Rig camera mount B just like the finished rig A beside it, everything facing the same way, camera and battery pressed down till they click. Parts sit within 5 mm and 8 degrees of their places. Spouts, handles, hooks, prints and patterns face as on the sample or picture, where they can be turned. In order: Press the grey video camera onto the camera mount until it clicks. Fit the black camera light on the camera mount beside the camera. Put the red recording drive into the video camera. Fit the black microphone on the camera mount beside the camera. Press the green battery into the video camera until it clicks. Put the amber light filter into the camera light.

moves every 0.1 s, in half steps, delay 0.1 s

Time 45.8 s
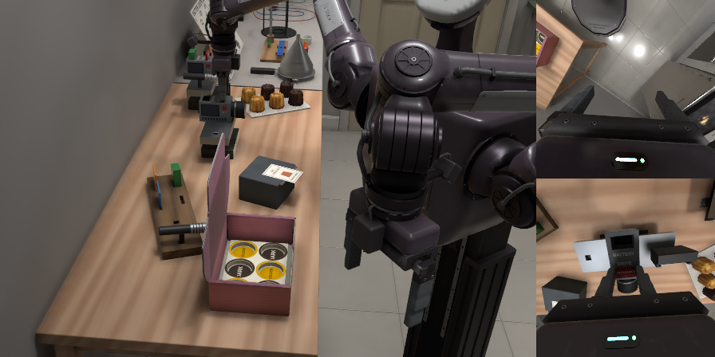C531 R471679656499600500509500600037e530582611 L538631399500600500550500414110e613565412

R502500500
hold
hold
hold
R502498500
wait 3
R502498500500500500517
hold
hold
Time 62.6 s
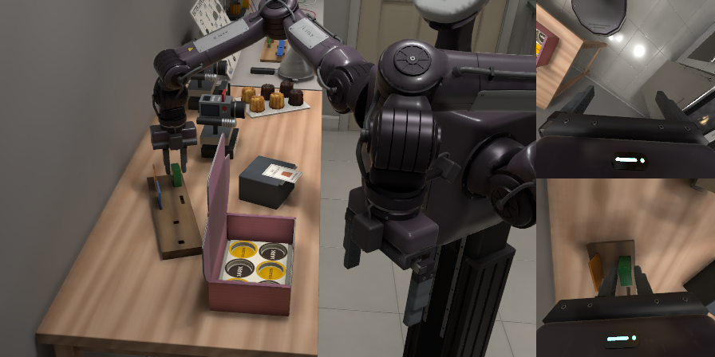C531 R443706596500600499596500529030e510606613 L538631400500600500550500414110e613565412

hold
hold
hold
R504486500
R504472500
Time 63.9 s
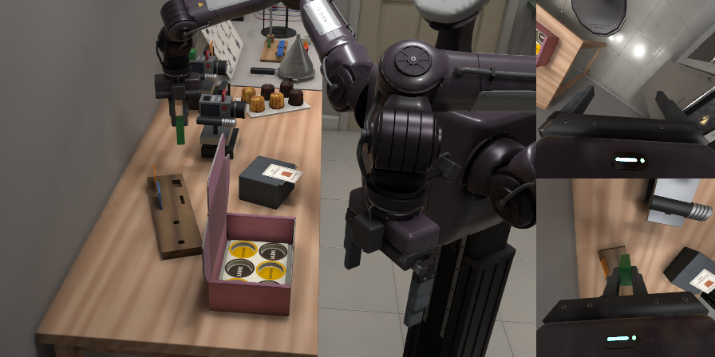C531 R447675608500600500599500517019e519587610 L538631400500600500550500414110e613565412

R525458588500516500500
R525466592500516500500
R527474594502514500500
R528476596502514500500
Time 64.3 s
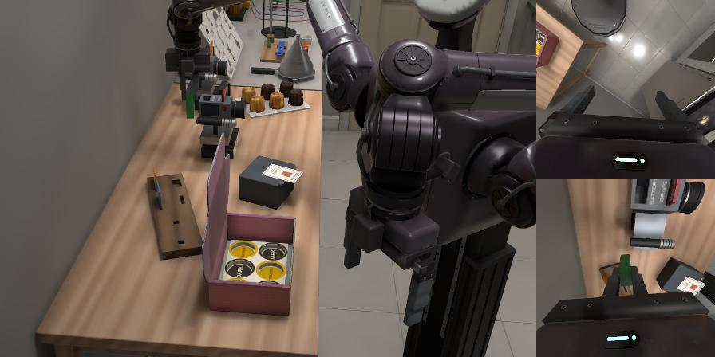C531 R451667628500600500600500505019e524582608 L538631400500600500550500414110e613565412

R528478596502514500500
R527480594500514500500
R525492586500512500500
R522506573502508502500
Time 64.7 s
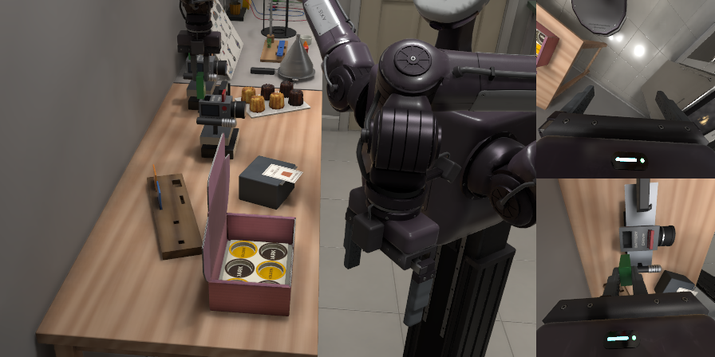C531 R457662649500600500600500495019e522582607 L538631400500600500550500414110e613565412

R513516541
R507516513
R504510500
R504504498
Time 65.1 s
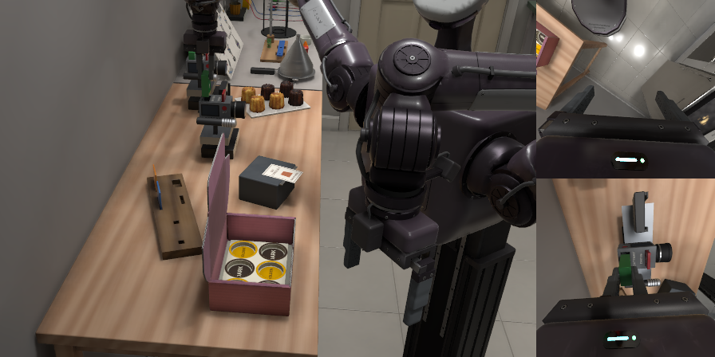C531 R459666657499600500600501492019e520586609 L538631400500600500550500414110e613565412

hold
hold
hold
R502500500500502500500
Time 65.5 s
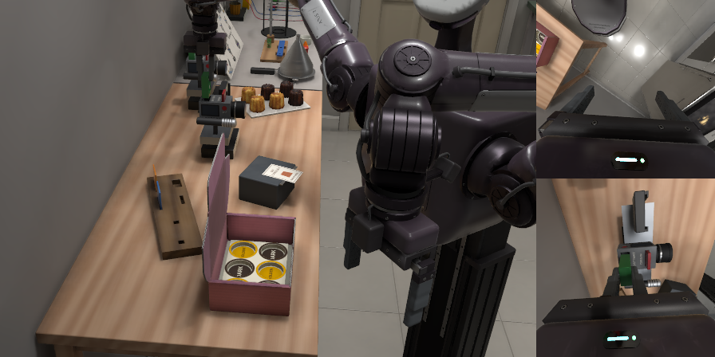C531 R459667657499600501600501492019e520586609 L538631400500600500550500414110e613565412

R502504500498502498500
R504508502
R504510502
R504508500
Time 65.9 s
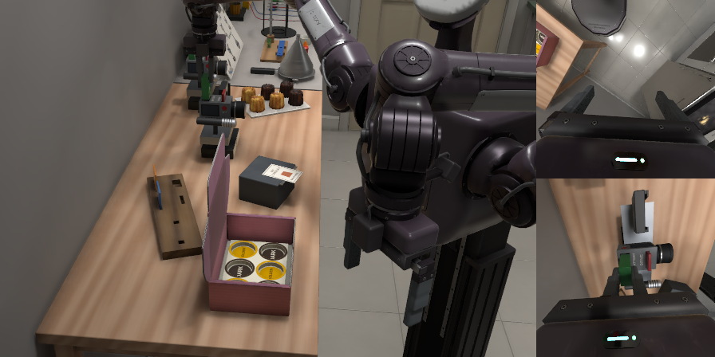C531 R458668658500600500600500492019e518587609 L538631400500600500550500414110e613565412

R504508498
R504508498
R502508500
R502506500
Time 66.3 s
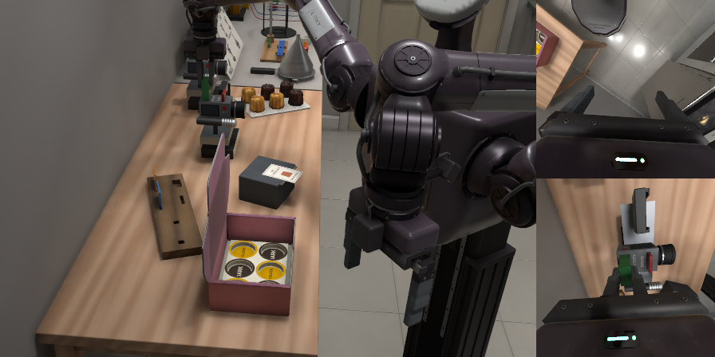C531 R459671658500600500600500492019e519588610 L538631400500600500550500414110e613565412

hold
hold
R504506498
R504514498
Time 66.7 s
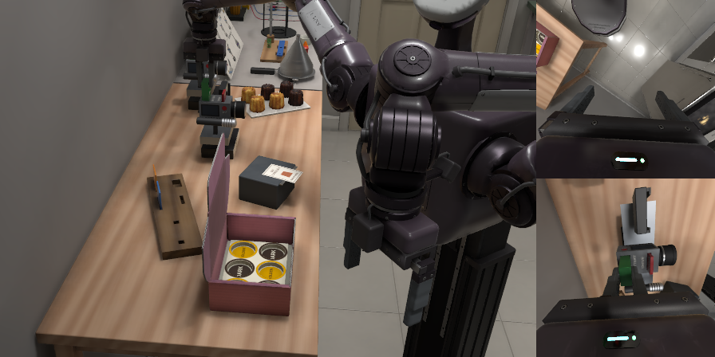C531 R458672658500600500600500492019e519589611 L538631400500600500550500414110e613565412

R504518500
R504520500
R504522500
R502524498
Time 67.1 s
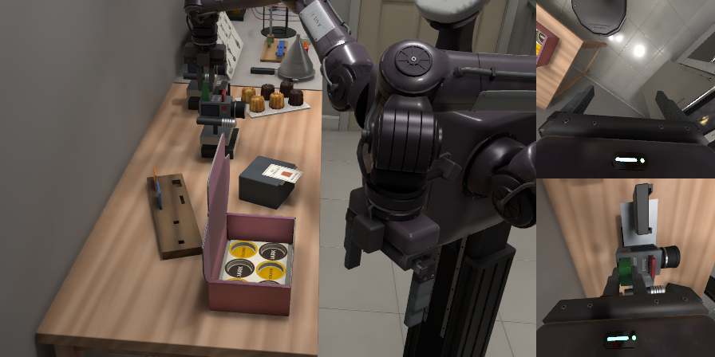C531 R459675658500600500600500491019e519591612 L538631399500600500550500414110e613565412

R502530500
R502534500
R502534500
R504532498
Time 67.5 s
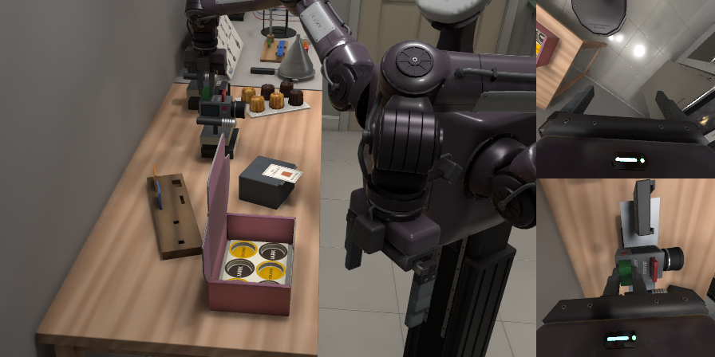C531 R459679658500600500600500491019e519592613 L538631399500600500550500414110e613565412

R504526498
hold
R504518498
R502510498
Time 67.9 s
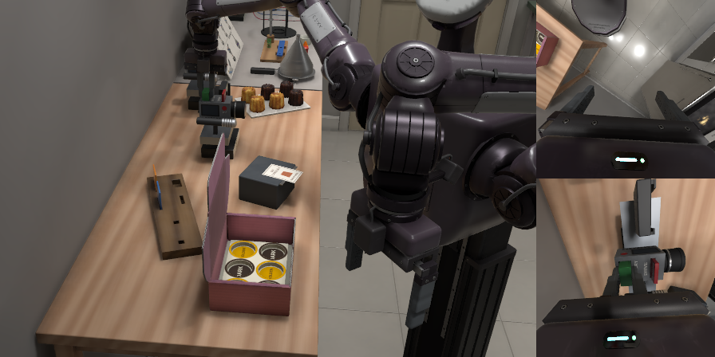C531 R459679658499600500600501491019e519593613 L539631399500600500550500414110e613564412

R502506498
R504502498
hold
hold
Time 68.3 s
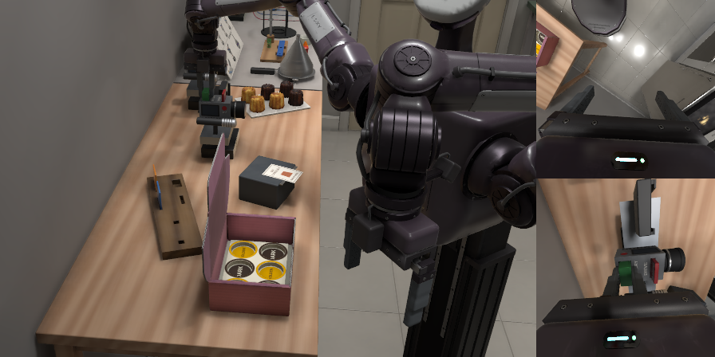C531 R459679658500600500600500491019e519593613 L538631400500600500550500414110e613565412

hold
R504498500500500500500
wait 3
R502498498500500500521
hold
hold
R504498500
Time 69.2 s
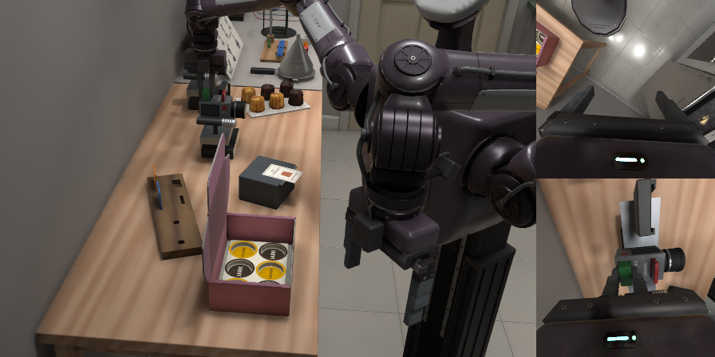C531 R458679658500600500600500491029e520592613 L538631400500600500550500414110e613565412

R504498500
hold
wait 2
R504486498
R502472496
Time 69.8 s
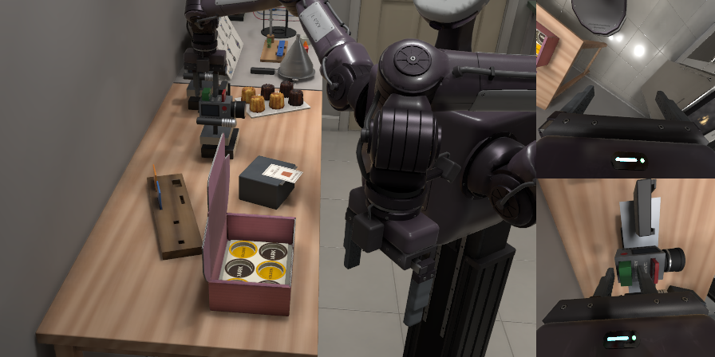C531 R459679658500600500600500491040e520592613 L538631400500600500550500414110e613565412

R495454482498498500500
R487444463498494500500
R475468434500490500500
R465504410500488500500
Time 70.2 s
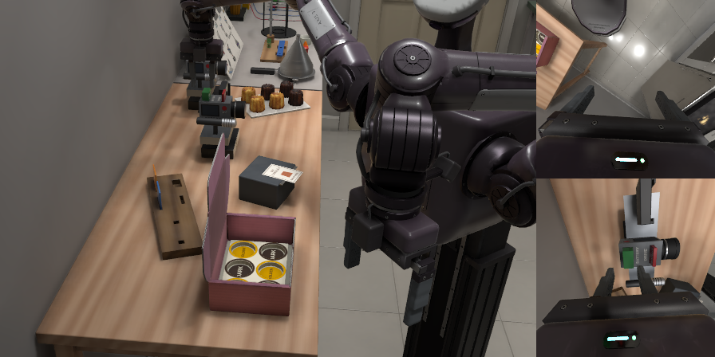C531 R456669652500600500600500494040e519588610 L538631400500600500550500414110e613565412

R460526403500486500500
R461534405500484500500
R461536405500484500500
R463534405500484500500
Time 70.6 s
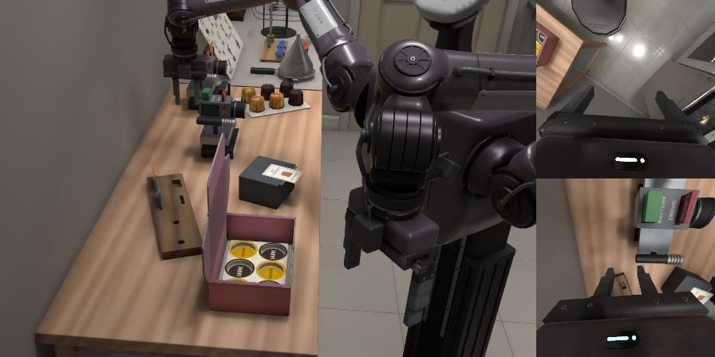C531 R447676631501600500600499506040e518587609 L538631400500600500550500414110e613565412

R463534405500484502500
R463534405498484502500
R461534405498484500500
R461536407500486500500
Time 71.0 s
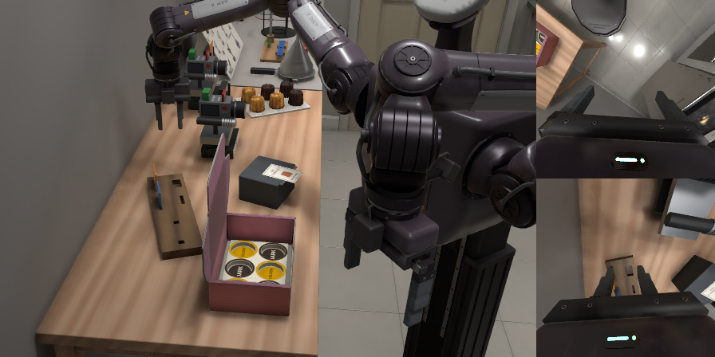C531 R438684610500600500598500518040e512591608 L538631400500600500550500414110e613565412

R465542416500488500500
R475546432498490502500
R487538459498494502500
R497524484
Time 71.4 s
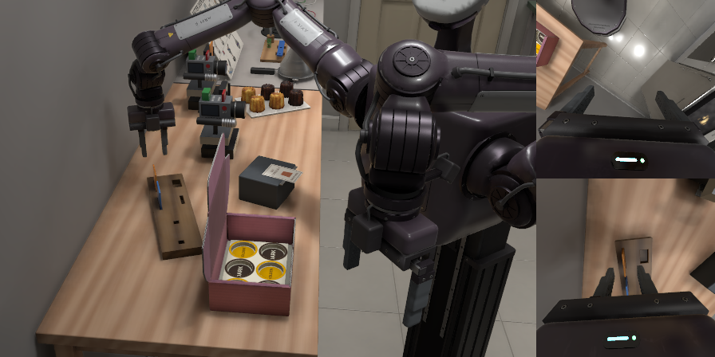C531 R431694593501600500597500526040e501595602 L538631399500600500550500414110e613565412

R502512498
R504506500
hold
hold
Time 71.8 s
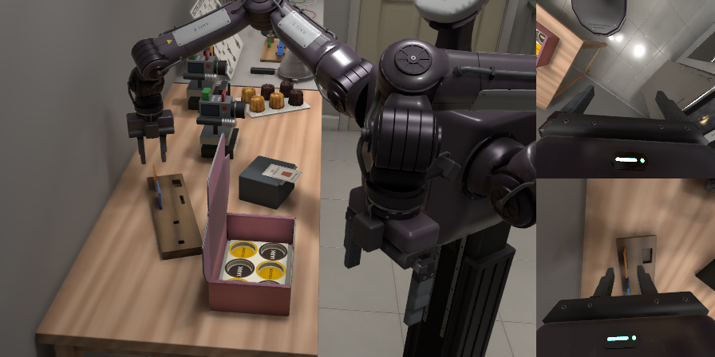C531 R430697592500600499596500526040e500597602 L538631400500600500550500414110e613565412

hold
hold
R504504500
R504514500
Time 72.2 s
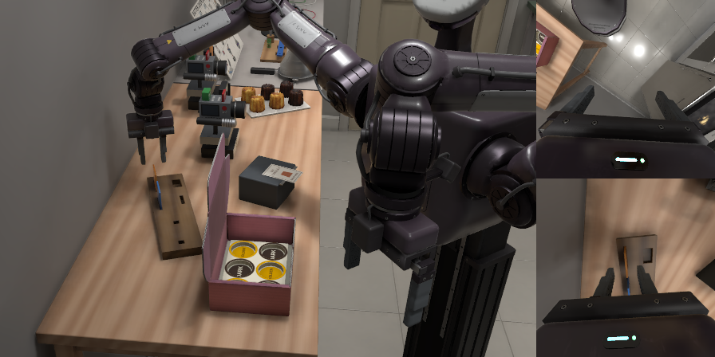C531 R430697592500600499596500526040e500597602 L538631400500600500550500414110e613565412

R504526500
R504532500
R504528502502500502500
R502518502
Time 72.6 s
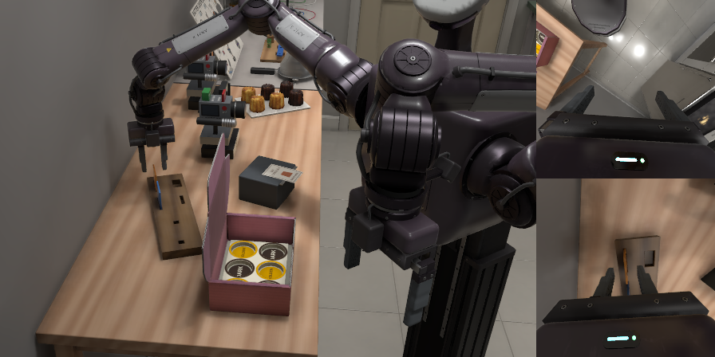C531 R430703592500600500596500527040e498600602 L538631400500600500550500414110e613565412

hold
R504500498
R504498498
hold
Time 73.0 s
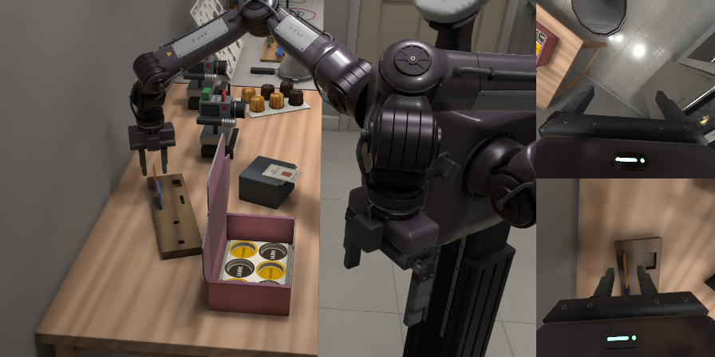C531 R430705592500600500596500526040e498601602 L538631400500600500550500414110e613565412

R502496500500500500460
hold
hold
hold
hold
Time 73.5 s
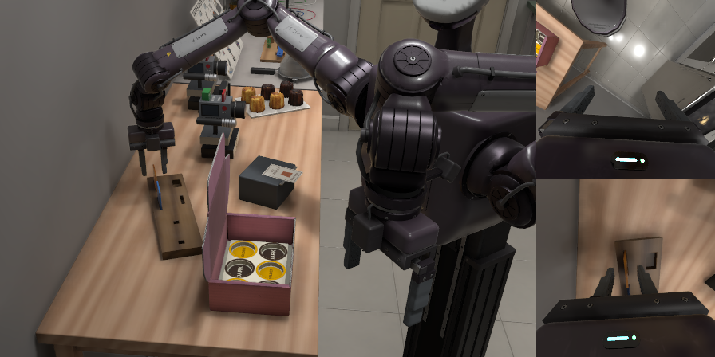C531 R430705592500600500596500526040e498601602 L538631400500600500550500414110e613565412

R504498500
hold
hold
hold
